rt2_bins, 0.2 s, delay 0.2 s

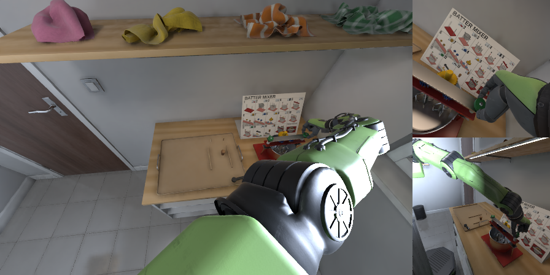R 107 -799 191, 0 0 -100, 82 -58 0, 11, tips 8 27 124, 18 62 125, 6 44 70, -10 41 61. Base. Head -41 53. Camera 107 -50 802, 46 -40 -80, -65 -76 0

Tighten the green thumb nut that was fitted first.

0 128 128 128 128 128 128 202 126 117 130 128 138 130 128 128 128 128 128 128 128 128 128 128 128
